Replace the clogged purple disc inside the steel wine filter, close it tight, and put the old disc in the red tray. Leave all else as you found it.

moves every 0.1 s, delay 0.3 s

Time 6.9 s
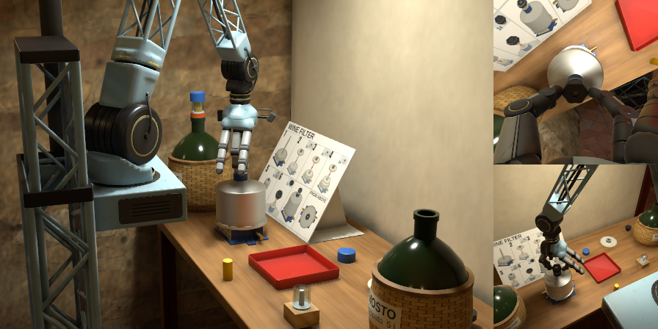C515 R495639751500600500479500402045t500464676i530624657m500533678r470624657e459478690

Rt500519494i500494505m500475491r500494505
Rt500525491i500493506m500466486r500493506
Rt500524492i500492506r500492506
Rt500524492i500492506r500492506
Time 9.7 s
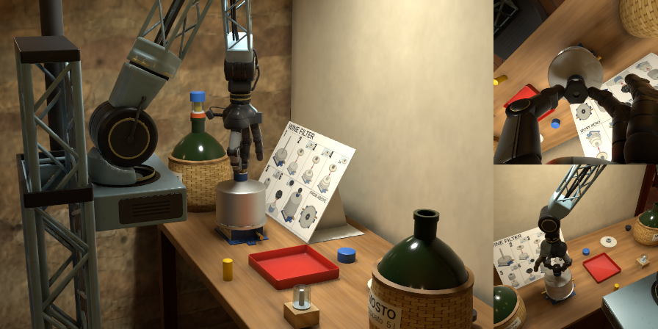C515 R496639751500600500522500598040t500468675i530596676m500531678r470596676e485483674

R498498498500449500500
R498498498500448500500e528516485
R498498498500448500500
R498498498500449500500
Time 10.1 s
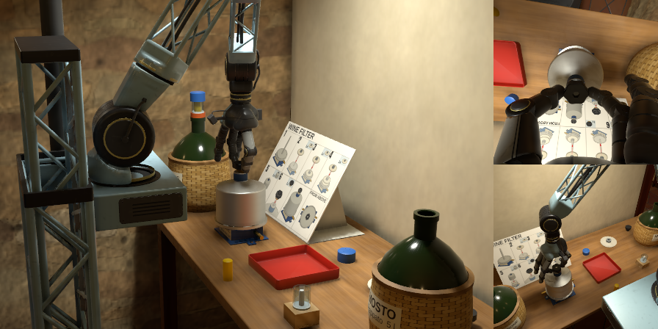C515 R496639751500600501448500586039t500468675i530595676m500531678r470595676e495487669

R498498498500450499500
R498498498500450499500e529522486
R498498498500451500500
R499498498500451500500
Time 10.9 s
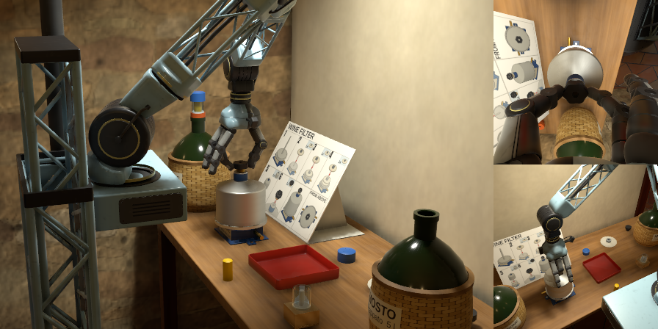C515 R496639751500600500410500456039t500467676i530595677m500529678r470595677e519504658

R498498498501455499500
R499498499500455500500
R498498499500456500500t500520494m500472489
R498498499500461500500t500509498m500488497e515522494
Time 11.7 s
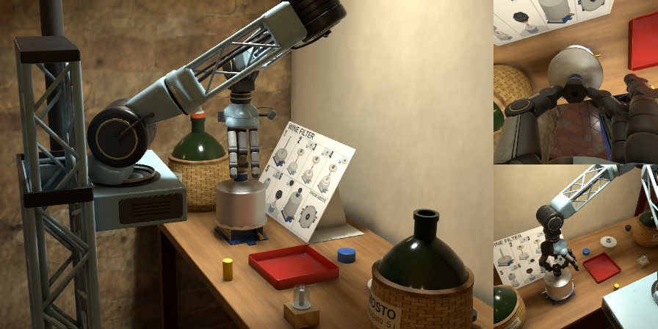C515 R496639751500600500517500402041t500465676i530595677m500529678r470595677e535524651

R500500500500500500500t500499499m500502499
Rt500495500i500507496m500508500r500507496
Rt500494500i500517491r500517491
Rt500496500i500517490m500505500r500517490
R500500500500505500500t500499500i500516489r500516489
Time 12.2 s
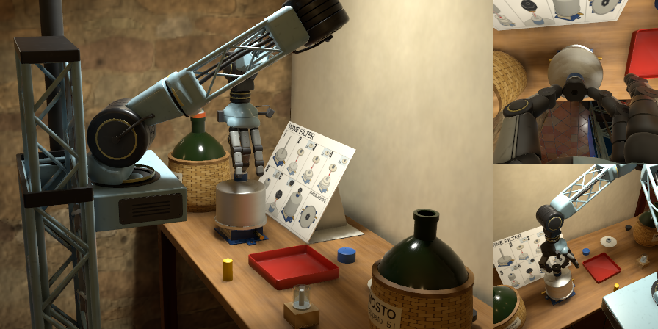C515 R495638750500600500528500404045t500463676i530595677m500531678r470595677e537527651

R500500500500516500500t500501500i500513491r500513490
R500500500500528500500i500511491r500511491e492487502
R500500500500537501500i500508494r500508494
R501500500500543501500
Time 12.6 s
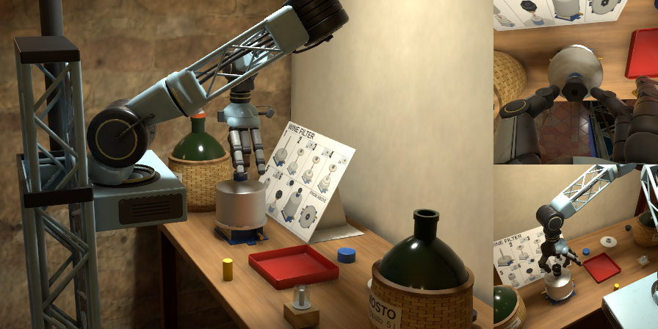C515 R496638750500600500526500403056t500458676i530612667m500538678r470612667e537526651

R501499501500546500500
R501499501499546500500e481476507
R501499500499546501500
R501500500500547501500
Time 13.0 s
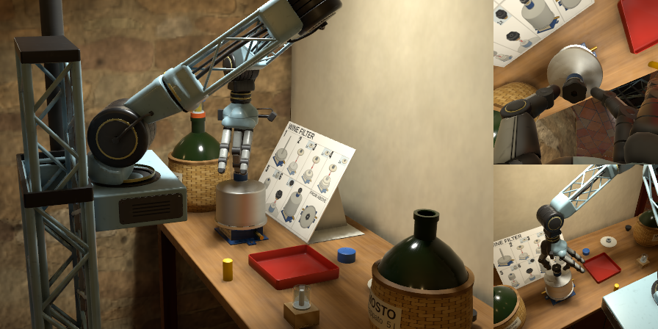C515 R496638750500600500475500403056t500459676i530624657m500538678r470625657e532519652

R500500500500547500500e478476508
R500500500500547500500
R502500500499547500500
R500499499499548501500
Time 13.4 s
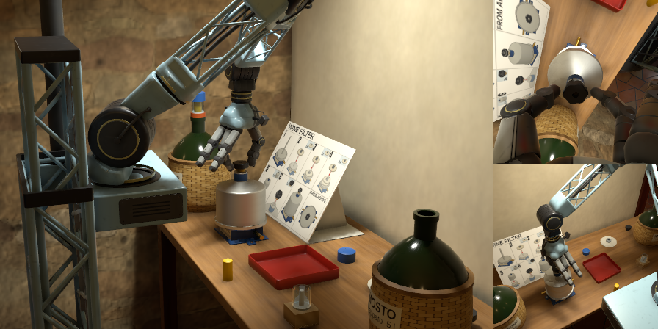C515 R496638751500600500419500441055t500459676i530625657m500538678r470625657e523508656

R500499500500549501500e475479510
R500500499500550500500
R500500499500550500500
R499499500500549500500e474484511
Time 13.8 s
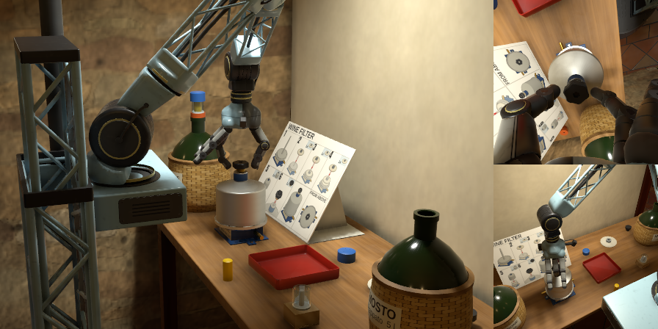C515 R496638751500600500400500508055t500459676i530625657m500538678r470625657e512498661

R500499500500549501500
R500500499499550501500
R499500500499550501500
R499500500500549500500
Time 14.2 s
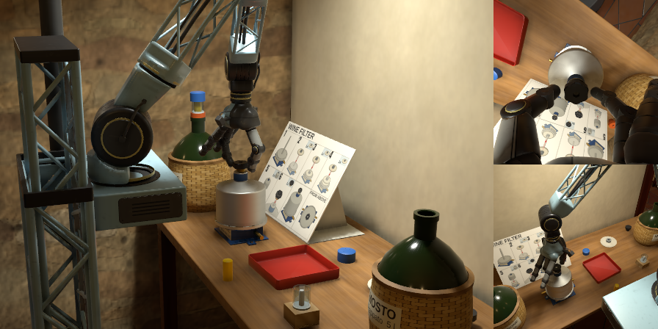C515 R496638751501600500432500573055t500459676i530625657m500538678r470625657e500490666

R500500499500549500500
R500499500500549500500e480492510
R500499500500550500500
R500500500500550501500
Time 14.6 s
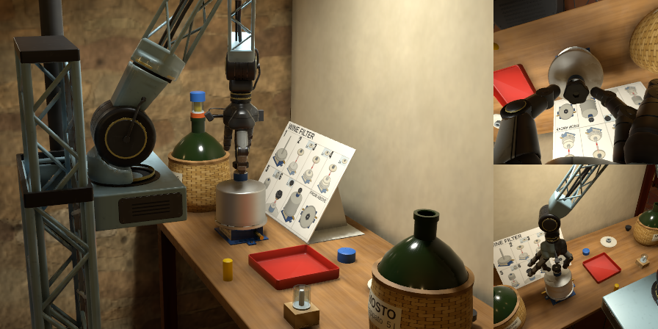C515 R496638750500600500499500600055t500459676i530625657m500538678r470625657e490485672

R499500500500549501500
R500500500499549500500
R500500500499549500500
R499499500500550500500e485497507
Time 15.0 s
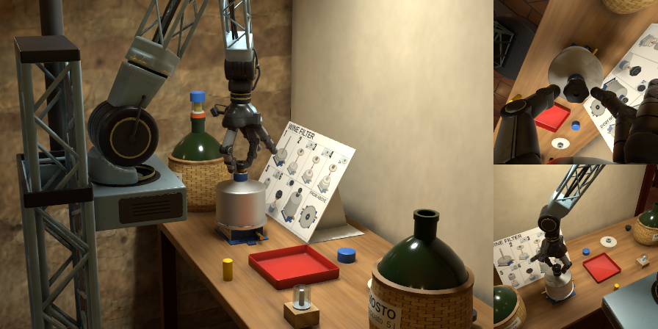C515 R496638750500600500567500574055t500459676i530625657m500538678r470625657e481481676

R499500500500549500500
R500500499500548500500
R500500500500548500500
R500500500500547500500
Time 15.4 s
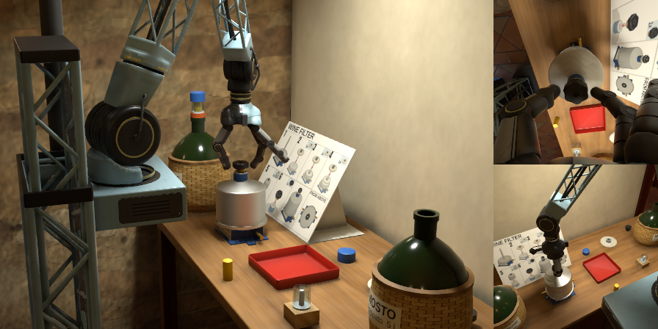C515 R496638751500600500600500509055t500459676i530625657m500538678r470625657e474480681

R500500500500547500500
R500500500500547500500
R500500500499547500500
R500500500499547501500e490500506
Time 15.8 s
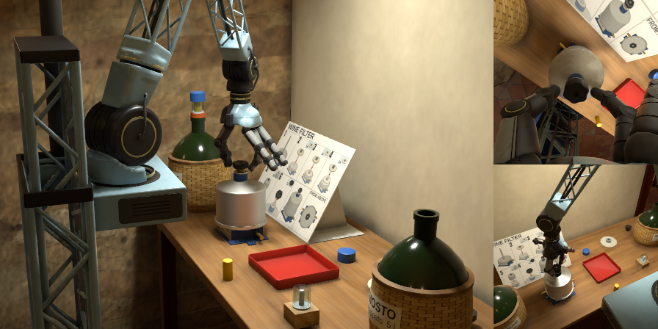C515 R496638750500600500581500442055t500459676i530625657m500538678r470625657e468479684

R500500500500548500500
R501499499500545500500t500502500m500498500
R500499500500537500500t500505500m500495500
R500500500500527500500e488499508
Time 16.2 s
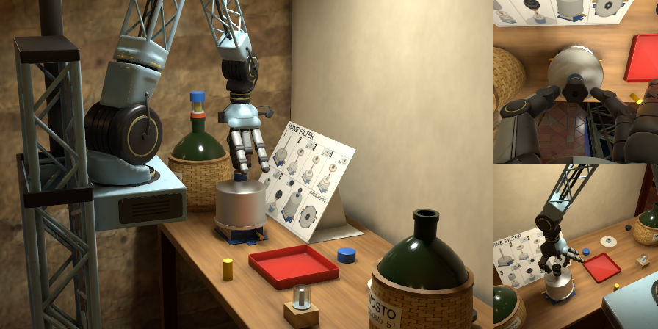C515 R495638751500600500524500403055t500459676i530625657m500538678r470625657e462478688

R500500500500514500500t500505500m500495500
Rt500505500m500495500
R501500499t500505500m500496500
Rt500499500m500496500
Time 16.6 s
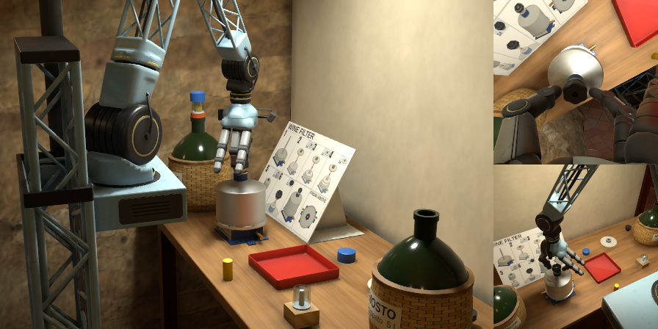C515 R496638750500600500469500405049t500462676i530625657m500534678r470625657e457478690

Rt500502499m500496499
Rt500507498i500496503m500491497r500496503
R500500500500492500500t500511497i500492507m500486496r500492507
R500500500500481500500
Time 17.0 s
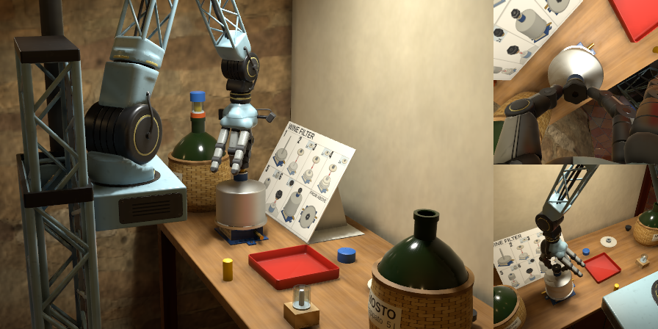C515 R495638751500600500465500406043t500465676i530625657m500531678r470625657e457478691

R500500500500468500500t500510498i500492506r500492506
R500499500500458499500i500492506r500492506
R500499499500454499500i500492506r500492506
R500500499500453500500i500492505r500492505
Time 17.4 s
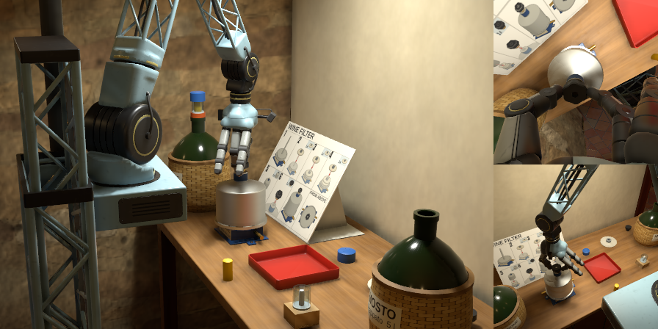C515 R496638750500600500478500402041t500466675i530619662m500530677r470619662e458478690

R500500499500452500500
R499499499500452500500
R499499499500453500500i500496502r500495502
R499500499500453500500i500494503m500486496r500494503
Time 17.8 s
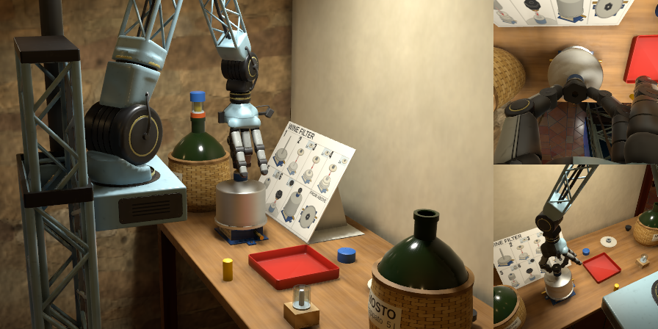C515 R496638750500600500542500409040t500466675i530609670m500530678r470609669e462478688

R499500499500452500500r500494503
R499500499500452500500i500495502r500494503
R500500499500451500500i500496502r500495502e517503489
R499499499500450500500i500496502r500496502
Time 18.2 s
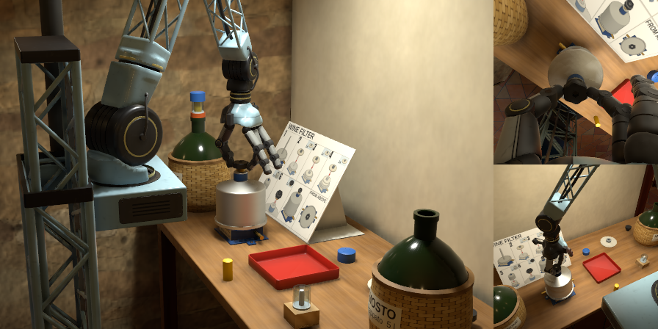C515 R496638751500600500591500458040t500466675i530602673m500530678r470602673e466478685

R500499498500450500500
R500500499500451500500
R500500499500451501500
R500499499500450501500
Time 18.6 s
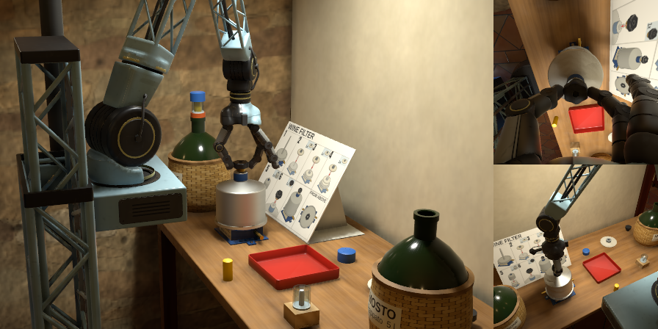C515 R496638751501600500596499529040t500467675i530597676m500531678r470596676e473480681

R500499498501450500500
R500499498501450500500e521506488
R500499499500450500500
R500499499500451500500
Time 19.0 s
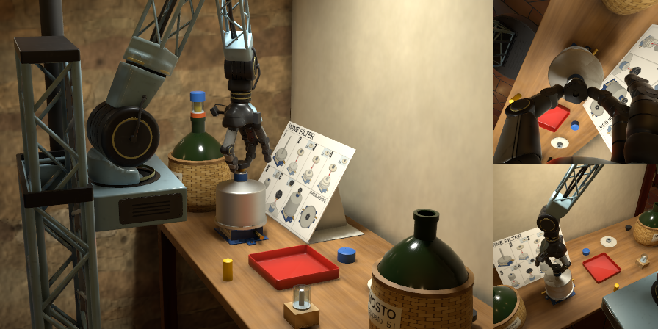C515 R496638751500600500551500586040t500467675i530596676m500531678r470595677e480481677

R500499499500450499500e524510487
R500499499500449499500
R500499499500449500500
R500499499500449500500
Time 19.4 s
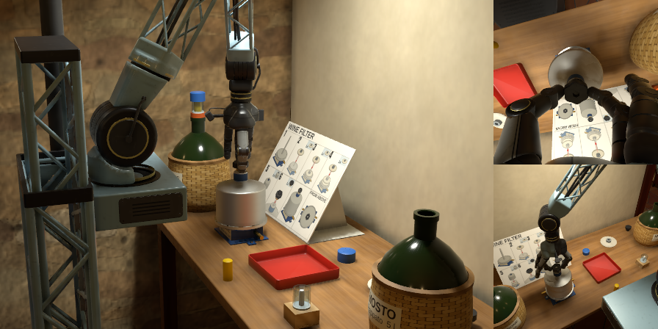C515 R496638751500600500480500598040t500467675i530596676m500531678r470595677e488484672

R501499499500450500500
R500499499501450500500
R500499499501450500500
R500499499500451500500e530522486
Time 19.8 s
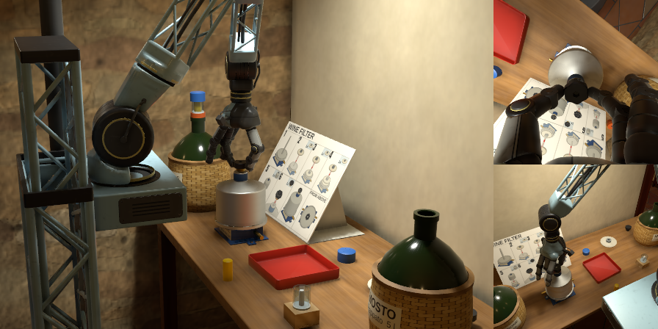C515 R496638751500600500418500558040t500468675i530596676m500531678r470595677e499489667

R501499499500451499500
R501499499500451499500
R500499499500452500500
R500499499500453500500
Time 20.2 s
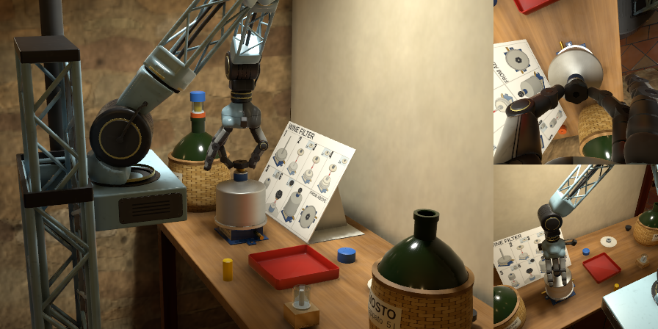C515 R496638751500600500401500488040t500467676i530596676m500531678r470595677e511497661

R501499499501454500500e525526489
R501499499501454499500
R501499499501454500500
R500499499500455499500t500507498i500499500m500486496
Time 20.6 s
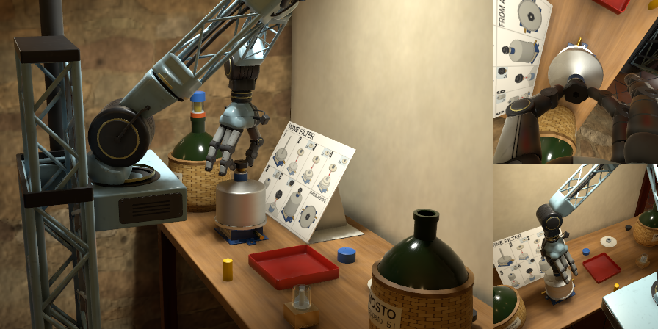C515 R496638751500600500433500426040t500467676i530596676m500531678r470595677e522507656

R501499500500460499500t500504499m500494498e517523495
R500499500500467500500t500501500i500501500m500501500
R500499500500480500500t500501500i500501500m500501500
R500500499500492500500t500500499m500501500
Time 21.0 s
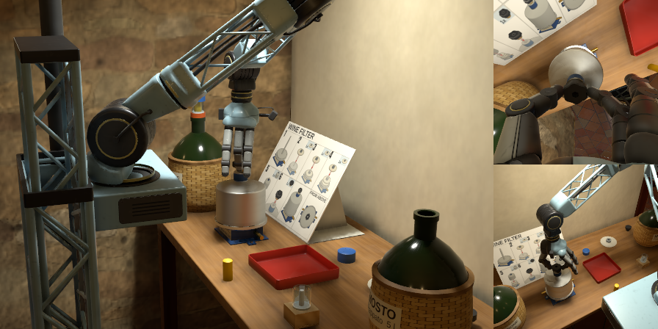C515 R496638751500600500495500400040t500466676i530595676m500530678r470595677e531517653

R499500499t500500499m500501500
Rt500499500m500502500
Rt500495500i500505497m500506500r500506497
Rt500495500i500516491r500517491
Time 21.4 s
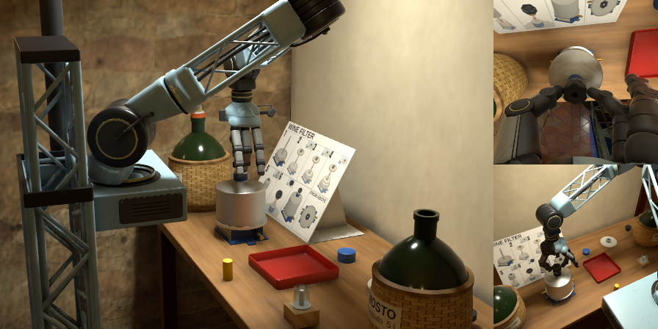C515 R497638751500600500527500404044t500465676i530596676m500532678r470595677e535523651

Rt500495500i500520488r500519489
Rt500499500i500516490r500516489
R500500500500506500500i500513490r500512491
R500500500500517500500i500509492r500511491
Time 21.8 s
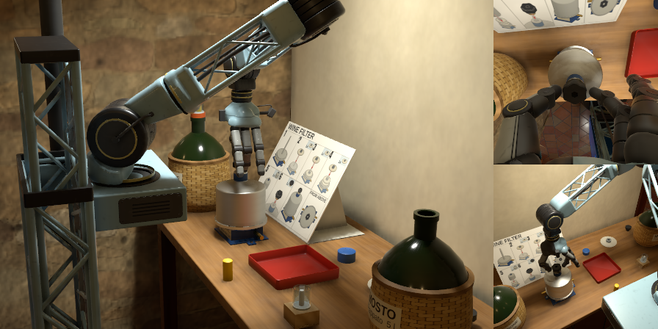C515 R496638751500600500527500404052t500461676i530602673m500537678r470601673e535523651

R499500501500529500500i500507494
R499499500500539500500e485480505
R500499500500544500500r500502498
R500500500500545501500
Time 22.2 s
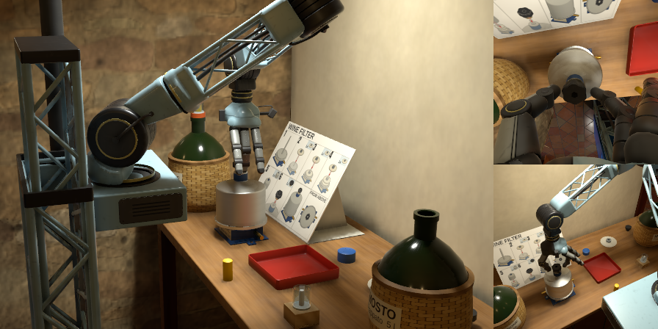C515 R496638751500600500516500401055t500459676i530621660m500538678r470620661e533521652

R500500500500546501500
R500500500499546501500e478477508
R500499499499547500500
R500499500499548500500e477478510
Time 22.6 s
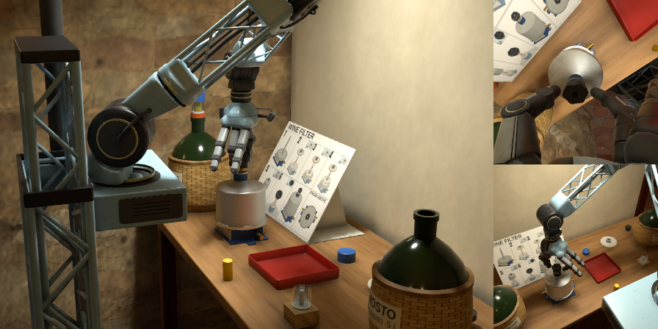C515 R496638751500600500456500410055t500460676i530625657m500538678r470624657e526511654

R499499500500548500500
R500500500500547501500
R500500500500548501500
R500500500500549500500
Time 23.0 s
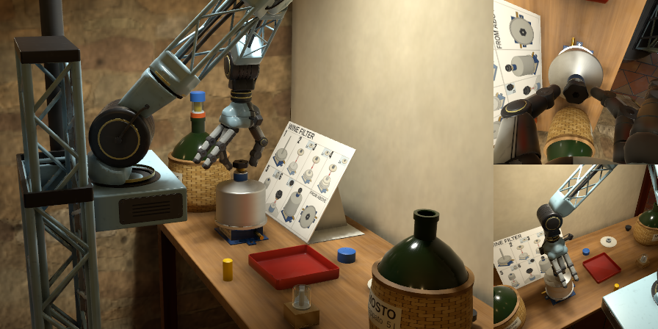C515 R496638751500600500408500460055t500460676i530625657m500538678r470624657e515501659

R500500499499550500500e473482512
R499499499499550501500
R500499500500550501500
R500499500500549500500
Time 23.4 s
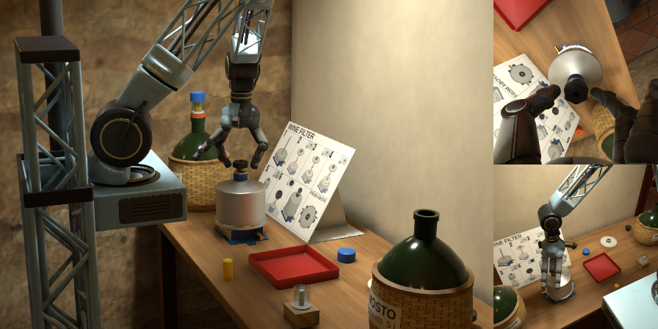C515 R496638751500600500405500531055t500460676i530625657m500538678r470624657e504492664

R499500499500549500500
R500500499500550500500e479491511
R500500500500550501500
R500500500499549501500
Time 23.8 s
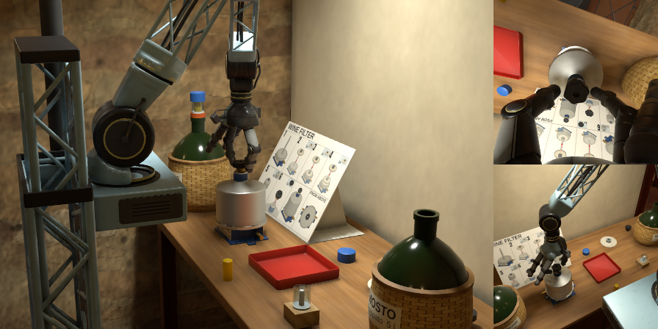C515 R496638751500600500451500587055t500460676i530625657m500538678r470624657e493486670

R499500500499549500500
R499500500500550500500
R500499500500550500500
R500500499500550500500
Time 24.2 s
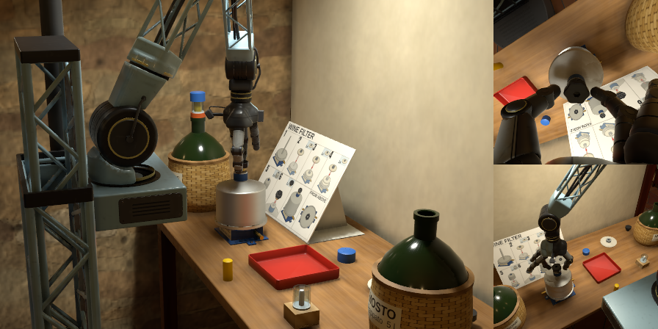C515 R496638750500600500523500597055t500460676i530625657m500538678r470624657e484482674

R499500500500549500500
R499500500500549500500e487498507
R500499500500548501500
R501500500500548501500
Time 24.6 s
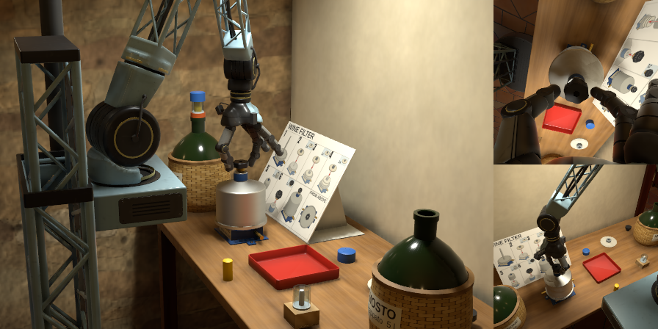C515 R496638750500600500583500556055t500460676i530625657m500538678r470624657e475480679

R500500500499547500500
R500500500499547500500
R500500500500547500500
R500500500500548500500
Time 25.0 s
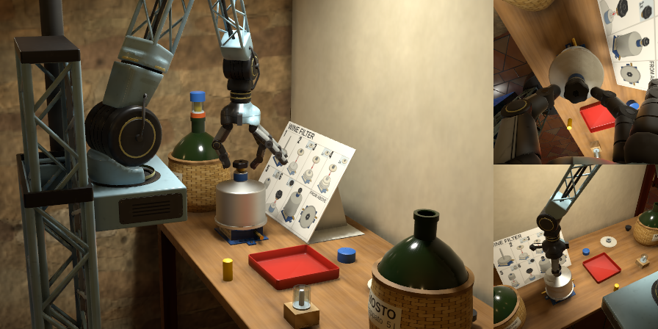C515 R496638750499600501599501487055t500460676i530625657m500538678r470624657e470479682

R500500500500548500500
R500500500500547500500
R500499499499547500500
R500499499499548500500e490500506
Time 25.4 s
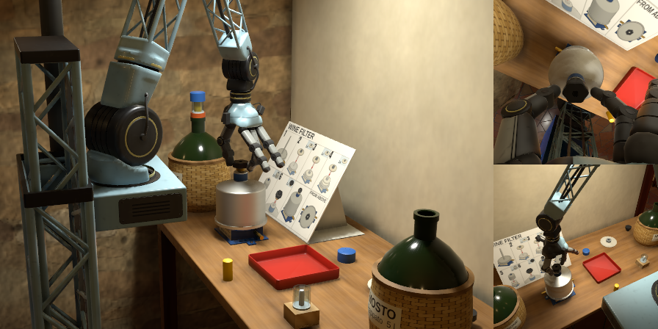C515 R495638750500600500567501426055t500460676i530625657m500538678r470624657e464478686

R500500500500545500500t500502500m500497500
R500500500500537500500t500505500m500495500
R500500500500527500500m500495500e487500509
R500500500500514500500t500505500m500495500
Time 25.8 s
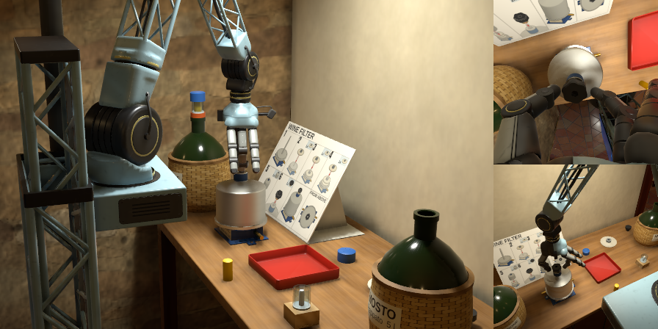C515 R495638750500600500502500400055t500460676i530625657m500538678r470624657e459478689

R500500500t500505500m500495500
Rt500500501m500495500
Rt500499500m500495500
R500500499500497500500t500504499i500499501m500496499r500499501
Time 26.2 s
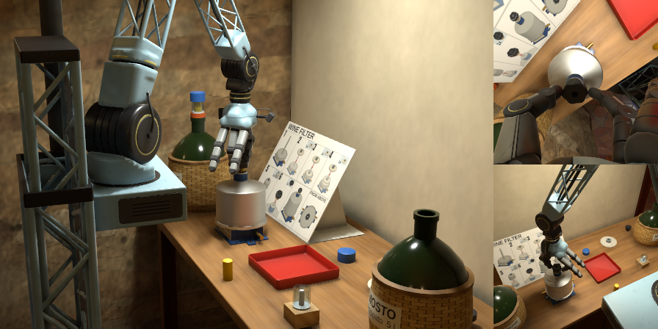C515 R495638751500600500461500408046t500464676i530625657m500533678r470624657e454478692

R500500500500487500500t500508498i500495504m500491497r500496504
R500500500500474500500t500512497i500493506m500486495r500493506
R500500500500462500500i500493506r500492506
R500499500500455499500t500511497i500492506m500486496r500492506
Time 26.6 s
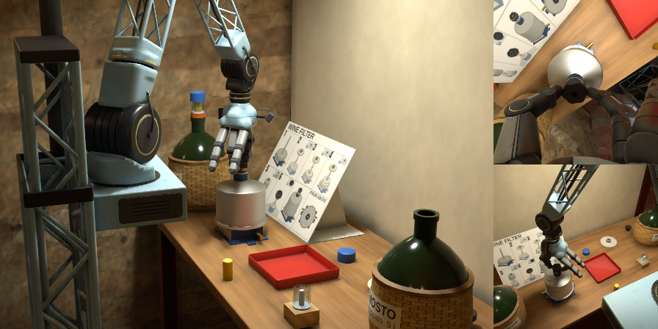C515 R495638750500600500463500407043t500464676i530624657m500530678r470624657e455478692

R500499500500453499500i500492506r500492506
R499499500500453500500i500492506r500492505
R499499500500452500500i500492505r500492505
R499499500500452500500i500493505m500485496r500492505
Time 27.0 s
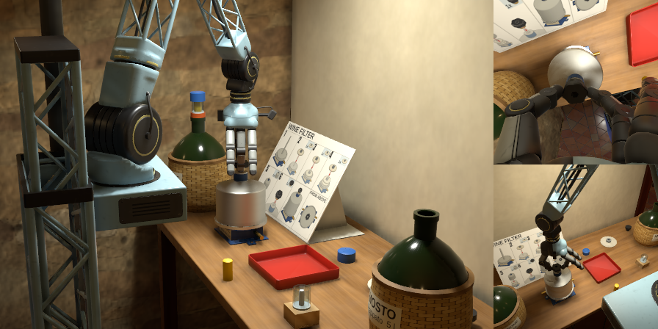C515 R496638750500600500512500401040t500466676i530616664m500529678r470616664e458478690

R499499499500452500500t500510498r500492505
R499499499500452500500i500496502r500492505
R499499499501452500500i500502499r500492504
R499499499501453501500i500502498
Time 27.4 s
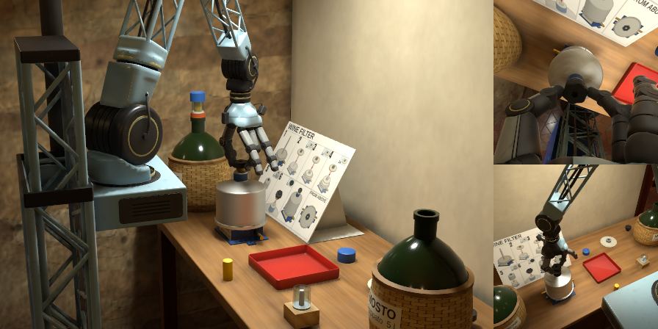C515 R496638751501600500574499433040t500466675i530607671m500530678r470606670e463478687

R499499499500453501500i500499500
R499499499500452500500i500498501r500498501
R499499499500452500500i500495503
R499499499500452500500e518504490
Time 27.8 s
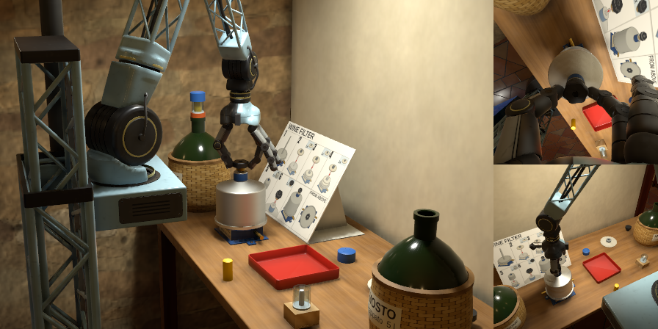C515 R496638751500600500600500497040t500467676i530606671m500530678r470597675e468478684

R500499499500451500500
R500499499500451500500
R499499499500450500500
R500499499500450500500
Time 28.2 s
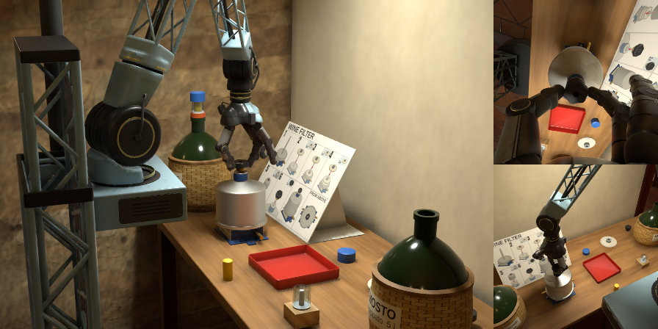C515 R496638751500600500578500563040t500467676i530601674m500531678r470595676e474479680

R500499499500450500500
R500499499500450500500
R500499499500451500500
R500499499500451500500e525510487
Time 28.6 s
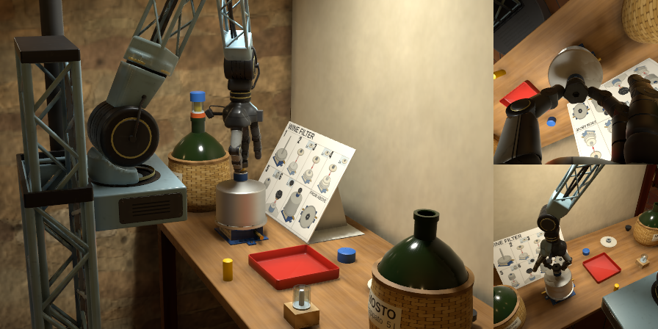C515 R496638751501600500515500599040t500467676i530600674m500531678r470595676e481481676

R500499499500450500500
R500499499500450500500
R500499499500450500500
R500499499500450500500
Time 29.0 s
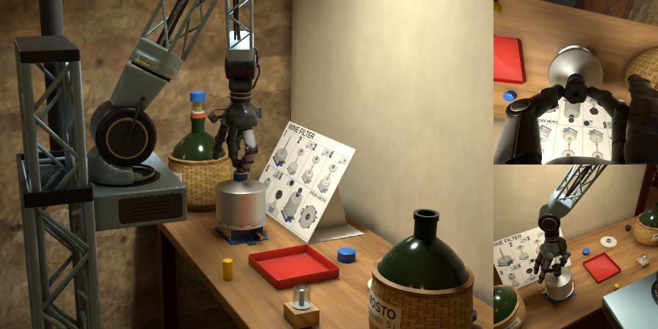C515 R496638751500600500445500583040t500467676i530600674m500531678r470595676e490485671

R500499499500450499500
R500499499501450499500
R500499499501451500500e530521485
R501499499500451500500
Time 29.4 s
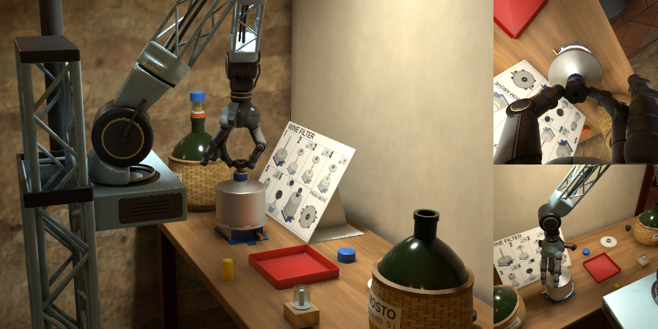C515 R496638751500600500403500524040t500467676i530600674m500531679r470595676e501490666

R501499499500452499500
R500498499500452499500
R501499499500453500500
R501499499501453500500
